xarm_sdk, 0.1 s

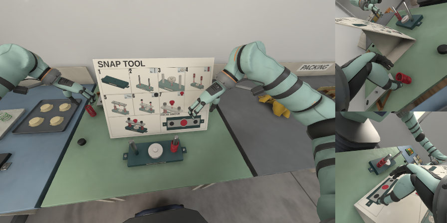R 463 -191 933, 0 0 -100, -24 97 0, 67, tips 12 -1 104, 18 79 106, 4 79 105. L 609 274 888, 0 0 -100, 2 100 0, 46, tips 12 -10 104, 18 -68 105, 3 -69 105. Base. Camera 221 -13 1242, 64 -13 -76, -15 -99 4
right.set_servo_cartesian([463.1, -190.7, 932.6, -179.9, 0.0, -166.2])
right.set_gripper_position(702)
right.move_thumb(12.2, -0.6, 104.5)
right.move_index(18.1, 78.6, 105.5)
right.move_middle(3.6, 78.5, 105.1)
left.set_servo_cartesian([608.8, 274.5, 888.0, -179.8, -0.1, 178.7])
left.set_gripper_position(481)
left.move_thumb(12.3, -10.4, 104.5)
left.move_index(17.5, -68.4, 105.3)
left.move_middle(2.9, -68.8, 104.8)
base.move(0.0, 0.0, 0.0)

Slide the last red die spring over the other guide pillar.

right.set_servo_cartesian([463.1, -190.7, 932.5, -179.9, 0.0, -166.2])
right.set_gripper_position(709)
right.move_thumb(12.3, -0.8, 104.5)
right.move_index(18.1, 78.8, 105.5)
right.move_middle(3.6, 78.9, 105.2)
left.set_servo_cartesian([609.4, 273.6, 886.4, -180.0, 0.0, 178.8])
left.set_gripper_position(488)
left.move_thumb(12.5, -10.5, 104.5)
left.move_index(17.3, -68.8, 105.3)
left.move_middle(3.0, -68.8, 104.8)
base.move(0.2, 0.2, 0.0)
